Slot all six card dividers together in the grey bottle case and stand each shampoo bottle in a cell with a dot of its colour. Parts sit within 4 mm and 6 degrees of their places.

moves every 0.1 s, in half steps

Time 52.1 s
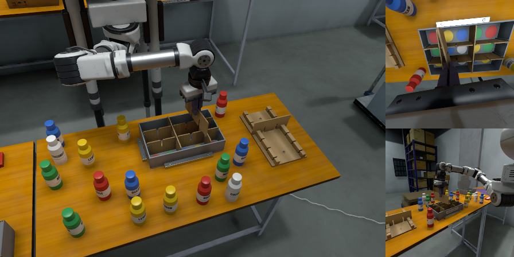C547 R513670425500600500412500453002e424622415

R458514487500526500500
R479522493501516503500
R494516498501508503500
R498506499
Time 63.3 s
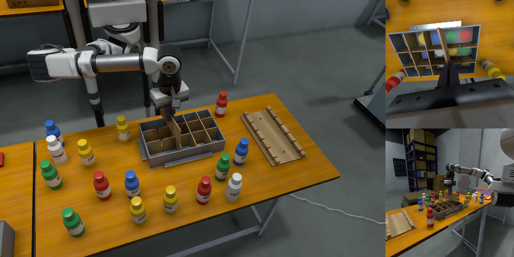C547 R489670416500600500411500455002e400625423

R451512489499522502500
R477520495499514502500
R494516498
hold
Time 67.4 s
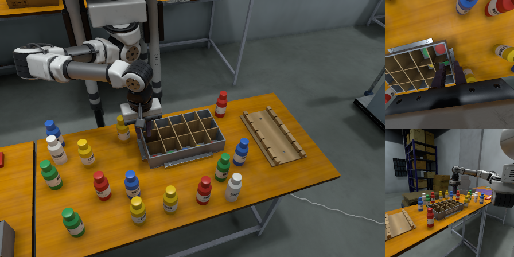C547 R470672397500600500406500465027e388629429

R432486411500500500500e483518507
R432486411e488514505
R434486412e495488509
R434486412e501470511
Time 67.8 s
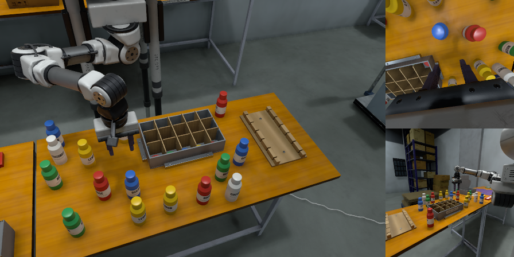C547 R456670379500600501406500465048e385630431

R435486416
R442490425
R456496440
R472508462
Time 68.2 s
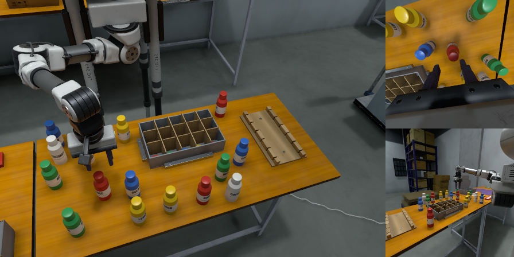C547 R444668364500600501406500465048e387628431

R487518481
R497516495
hold
R500500500
hold
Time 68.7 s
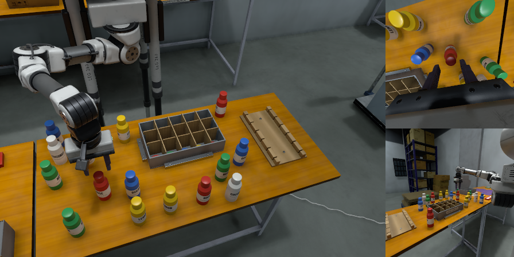C547 R444670363500600500406500465048e387630430

hold
hold
R498512499
R496524499
R497538497
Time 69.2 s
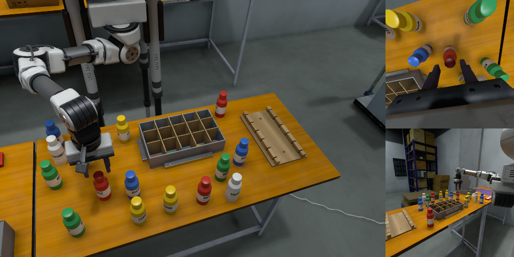C547 R443674363500600500406500465048e386631430

R499546497
R500540500
R498526499
R500512500
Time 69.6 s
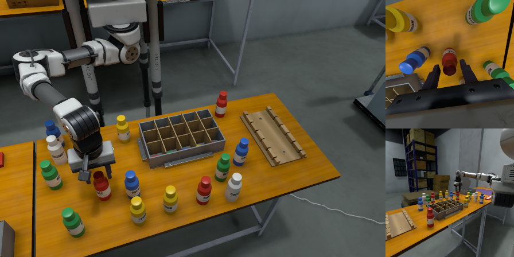C547 R443681362500600500406500465048e385634430

hold
hold
R500500500500500500474
hold
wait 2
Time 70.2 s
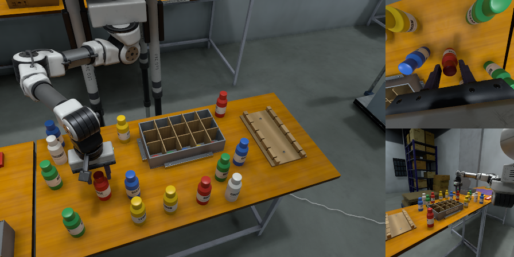C547 R443681362500600500406500465036e385635430

hold
hold
hold
R500500500500500500493
R500500500500500500504
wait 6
R501486503
R508472509
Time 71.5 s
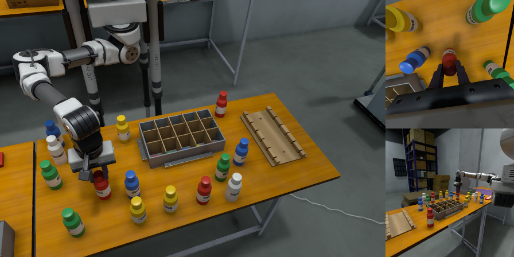C547 R443680363500600500406500465028e385634430

R527460526
R550458547
R568456564
R575456572
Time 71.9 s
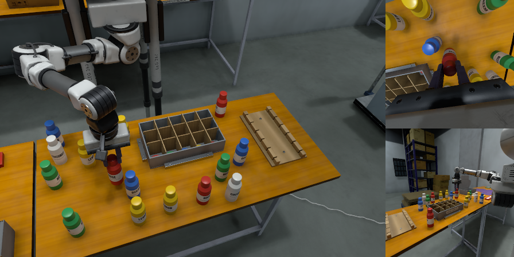C547 R454671373499600500406499465028e386629431

R579456576
R580456578
R581456576
R577458575
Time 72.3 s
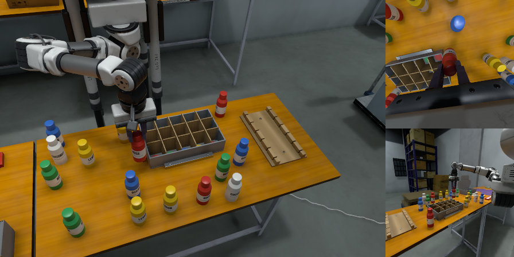C547 R471662389499600500406499465028e391621430

R567466566
R555476551
R534496532
R518512516
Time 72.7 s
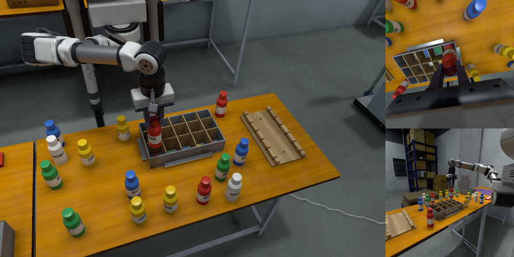C547 R480659399499600500406499465028e397616429

R505514504
hold
hold
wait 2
R499508497
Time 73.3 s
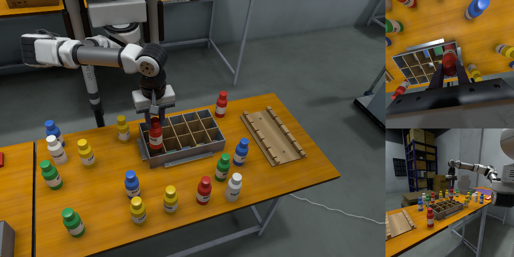C547 R481660399500600500406500465028e397617428

R499520497
R499536497
R501548498
R500558500
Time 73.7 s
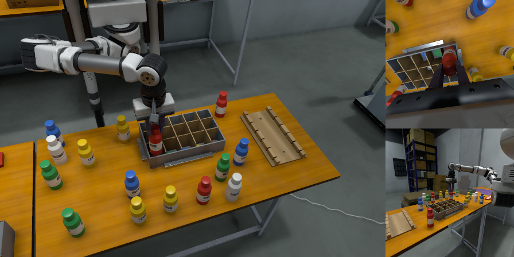C547 R481668398499600500406500465028e396620427

R500564500
R498552499e495530490
R500536500
R500524500
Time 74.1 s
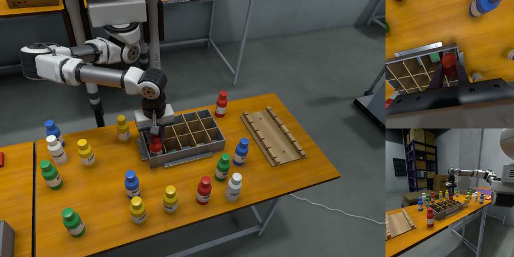C547 R481678398500600500406500465028e395626426

R499518502
hold
R500502500
hold
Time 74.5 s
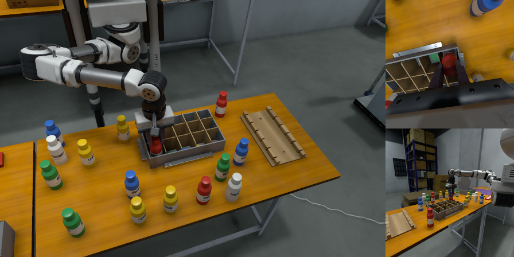C547 R481680399500600500406500465028e395626425

hold
hold
R500500500
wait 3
R500500500500500500512
R500502500
hold
hold
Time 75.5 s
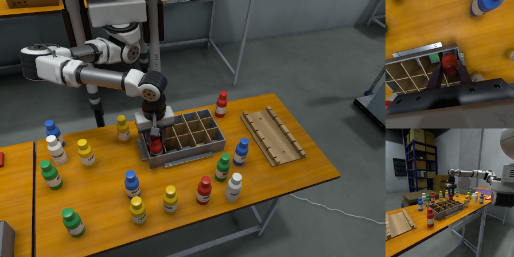C547 R481680399500600500406500465040e395626425

hold
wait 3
R500490500
R498474499
R497452497
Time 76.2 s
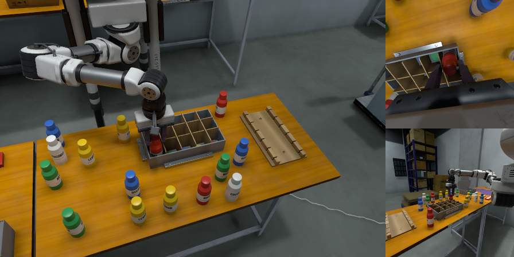C547 R480678398500600500406500465040e395625426

R492438491
R479446472
R465464453500500500508
R448484433
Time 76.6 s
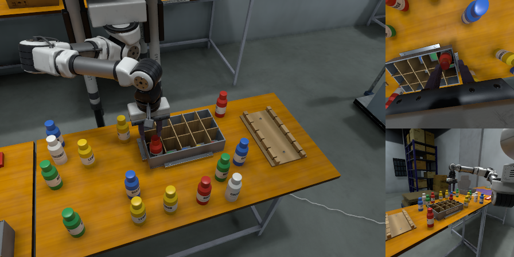C547 R476667393500600500406500465040e394622428

R439494422
R435498416
R435498414
R435496414
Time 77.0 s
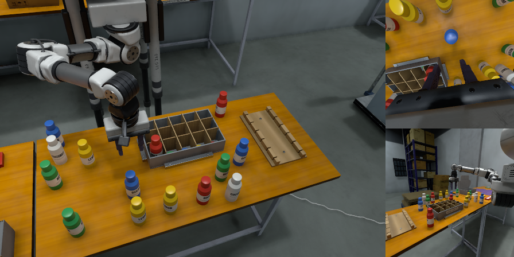C547 R463666376500600501406500465048e392624428

R435496414500500500500
R435498416
R435498416
R435498416
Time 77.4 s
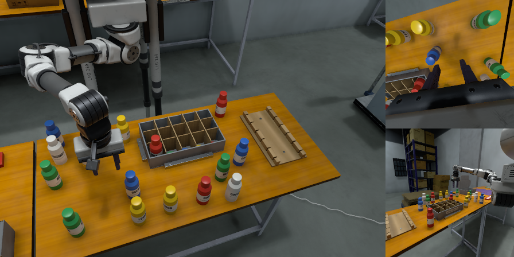C547 R449665358500600501406500465048e394626426

R435498414
R437498415
R440500418
R449508431
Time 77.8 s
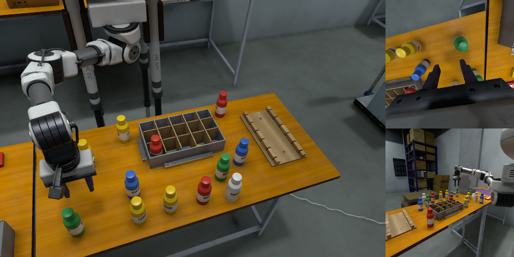C547 R436665341500600501406500465048e402628421

R462518448
R478526470
R494526487
R499516496
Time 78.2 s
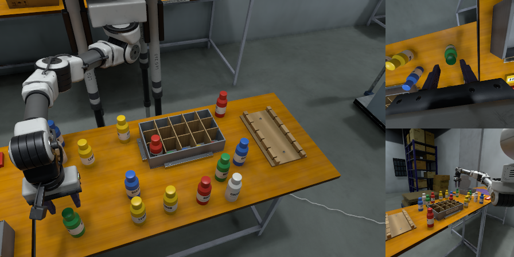C547 R431670333500600501406500465048e407631418

hold
R500500500
hold
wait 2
R498512499
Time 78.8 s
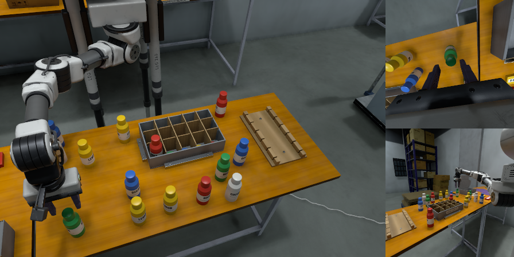C547 R431670333500600500406500465048e406631418

R496524501
R494540500
R496546499
R500540500
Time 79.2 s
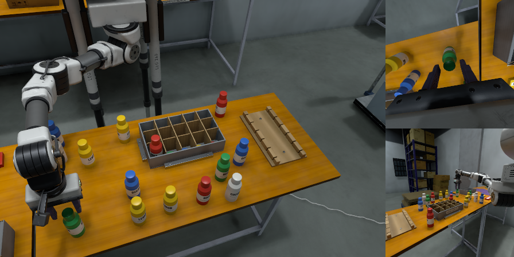C547 R430677333500600500406500465048e404635418

R502526501
R500512500
hold
R500500500
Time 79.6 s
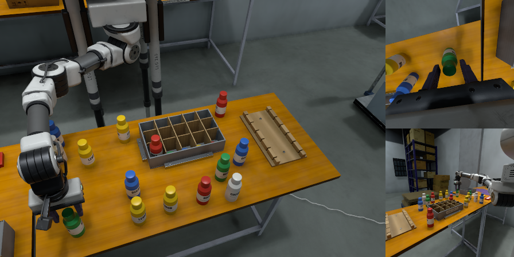C547 R430681333500600500406500465048e403636418

R500500500500500500474
hold
hold
hold
hold
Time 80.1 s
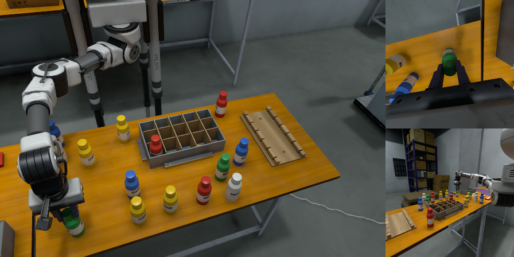C547 R430681333500600500406500465028e403636418

hold
R500500500500500500493
R500500500500500500504
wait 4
R500488500
R502470501
R506440506
R513418513
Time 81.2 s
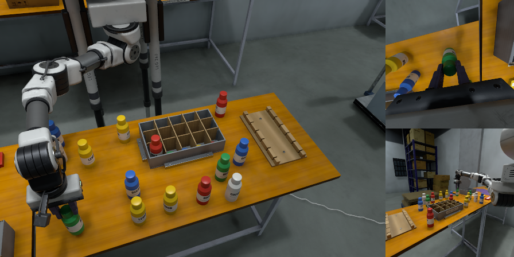C547 R430677333500600501406500465028e404633418

R521404526
R534404538
R547414551
R558426563
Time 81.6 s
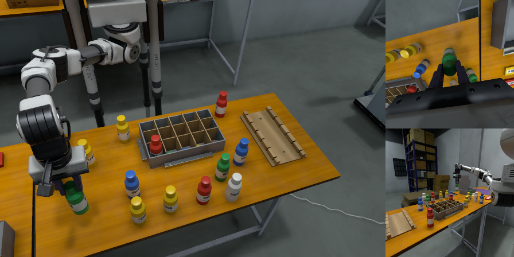C547 R437656341499600500406500465028e405623421

R565444573
R572456578
R573466580
R574468583
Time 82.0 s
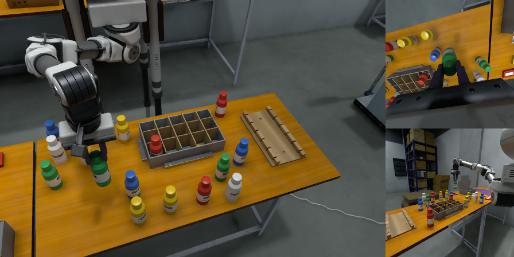C547 R449646354499600500406499465028e402617426

R574470583
R574470583e504482508
R576472583
R577472581
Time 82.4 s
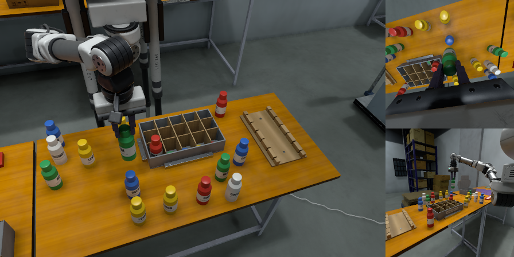C547 R466640374499600500406499466028e402612428

R577472581
R576478583
R576494583
R573516580e523504486
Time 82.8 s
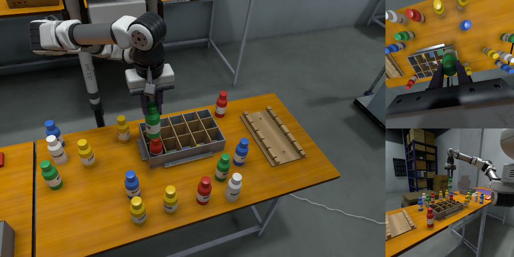C547 R482636391499600500406499466028e407607429

R561546566e515532471
R547576551e507542471
R528590530
R516588516
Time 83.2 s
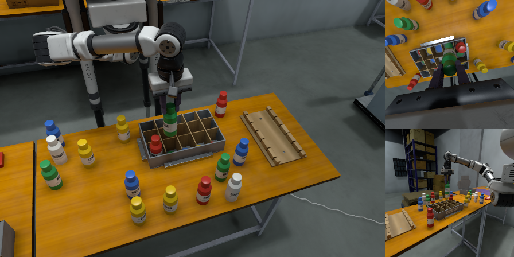C547 R492647402499600500406499465028e408614424

R505568504
R502544501
R500518500
hold
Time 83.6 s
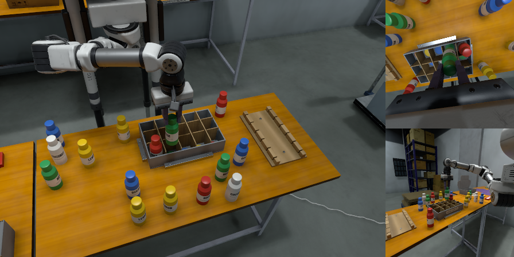C547 R493660403500600501406500465028e407618422

hold
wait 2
R498510499
R498522499499500502500
R498536499
